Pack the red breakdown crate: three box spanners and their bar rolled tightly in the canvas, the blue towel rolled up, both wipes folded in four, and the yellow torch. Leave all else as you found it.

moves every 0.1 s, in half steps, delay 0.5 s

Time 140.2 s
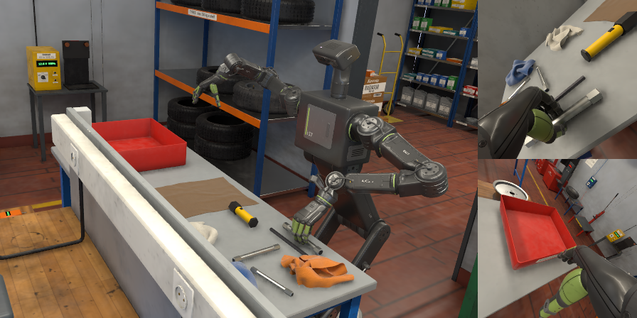C521 R478636770500600500404500530096t515488623i521606624m504606625r487607622l472604602e546612820 L574703600499600500587501550016t515471625i521440626m504441626r488441622l472441609e663634581

Li499510496m500506498
hold
hold
L502488499
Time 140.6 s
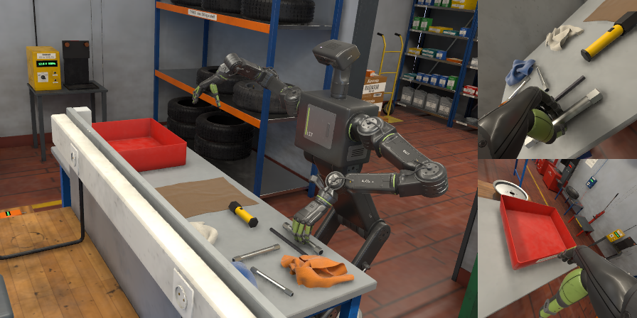C521 R478636770500600500404500530096t515488623i521606624m504606625r487607622l472604602e546612820 L574703600499600500587501550015t516471624i521441626m504441625r488442622l472446609e663634581

L500472500
L489458509
L478454520
L467454529
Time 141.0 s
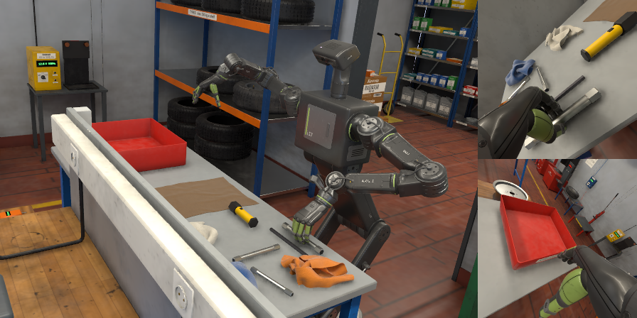C521 R478636770500600500404500530096t515488623i521606624m504606625r487607622l472604602e546612820 L574703600499600500587501550014t516470624i521441626m504442625r487442621l473445609e663634581

L458454537
L447460546
L439466555
L432474563
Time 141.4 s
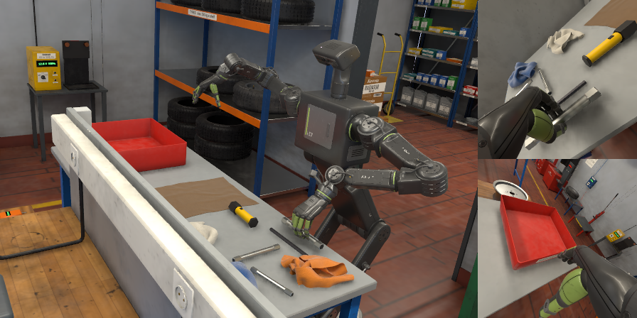C521 R478636770500600500404500530096t515488623i521606624m504606625r487607622l472604602e546612820 L573697601500600500587500550014t516470624i521441626m504442626r487442621l473445609e663633581

L428482567e370530508
L426490571500498500500e366524519
L426496573e370524531
L424498575t500482495m501507497e376524544
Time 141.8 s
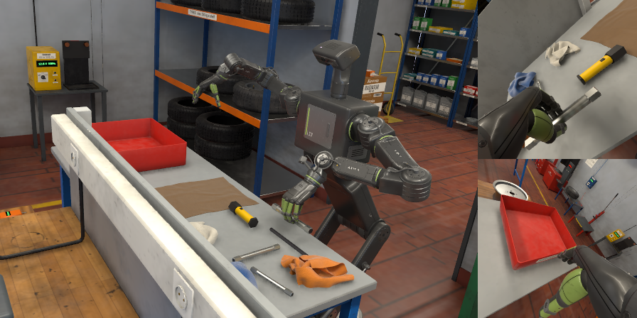C521 R478636770500600500405500530096t515488623i521606624m504606625r487607622l472604602e546612820 L563688610500600500587500550014t516470624i521441626m504442626r487442621l473445609e650637578

L423498576e382516552
L424498575
L424498575
L424498575498498501500
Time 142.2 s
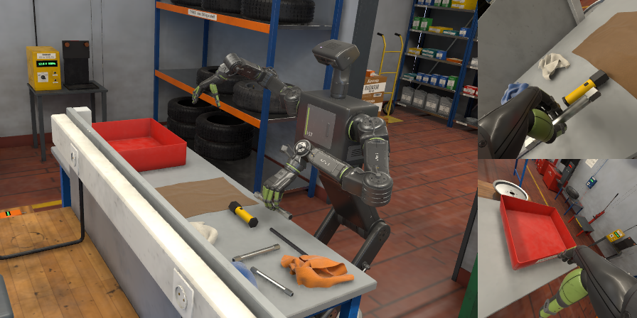C521 R478636770500600500404500530096t515488623i521606624m504606625r487607622l472604602e546612820 L546685625500600500586500551014t516470624i521441626m504442626r487442621l473445609e622644580

L424498575e414500575
L426500573e426494573
L429502571e434492574
L433506567
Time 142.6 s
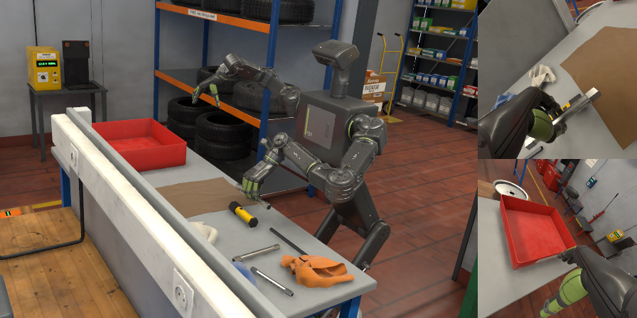C521 R477636770500600500405500530096t515488623i521606624m504606625r487607622l472604602e546612820 L531686640500600500586500551014t516470625i521441626m504442626r487442621l473445609e597648590

L438510563
L447516556e459484564
L454522548e464478557
L462524539e475492551
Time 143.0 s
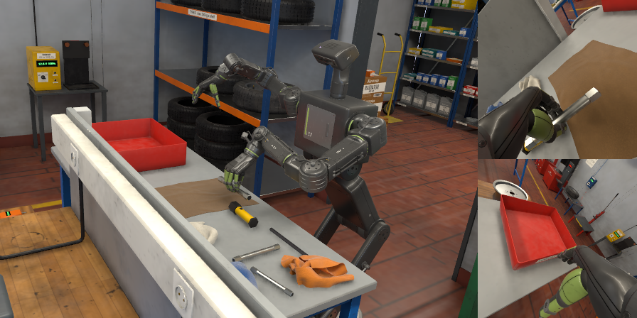C521 R477636770500600500404500530096t515488623i521606624m504606625r487607622l472604602e546612820 L512686658501600500585500552014t516470625i521441626m504442626r487442621l473445609e578649606

L471526531e484506547
L482526522e491510536
L489522514e494510528
L495520507e498510517
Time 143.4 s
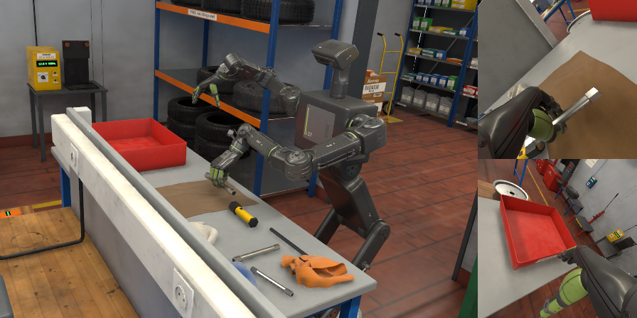C521 R477636770500600500405500530096t515488623i521606624m504606625r487607622l472604602e546612820 L499689670501600499585500552014t516470625i521441626m504442626r487442621l473445609e567647622

L500518503t499482494m500507496r500501500e500508510
L503518500501498502500
L503514500
L503508500
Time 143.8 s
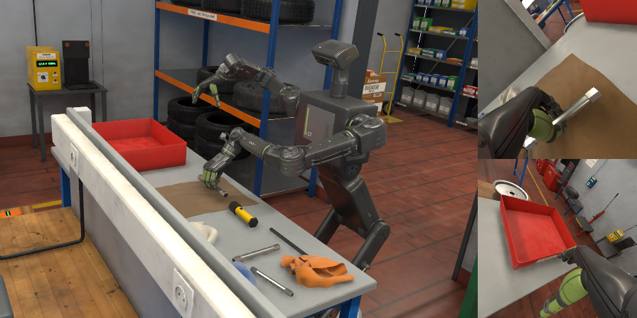C521 R477636770500600500404500530096t515488623i521606624m504606625r487607622l472604602e546612820 L492696678500600500585500552014t516470625i521441626m504442626r487442621l473445609e563647631

hold
hold
hold
L503496497
